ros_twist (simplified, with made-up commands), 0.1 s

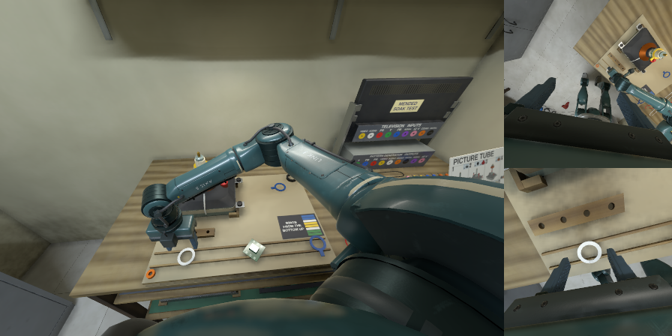R 429 -17 75, 1 -1 -100, -51 -86 0, 66. L 500 181 564, 0 0 -100, 0 -100 0, 110. Base. Head -34 39. Camera 100 -49 579, 64 -44 -62, -57 -82 0

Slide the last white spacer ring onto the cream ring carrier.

right_twist: {linear: {x: -0.015, y: 0.010, z: -0.032}, angular: {x: 0.00, y: 0.00, z: 0.00}}
right_gripper: {position: 0.066}
left_twist: {linear: {x: 0.000, y: 0.000, z: 0.000}, angular: {x: 0.00, y: 0.00, z: 0.00}}
left_gripper: {position: 0.110}
cmd_vel: {linear: {x: 0.000, y: 0.000}, angular: {z: 0.00}}
head: {pan: 0.00, tilt: 0.00}
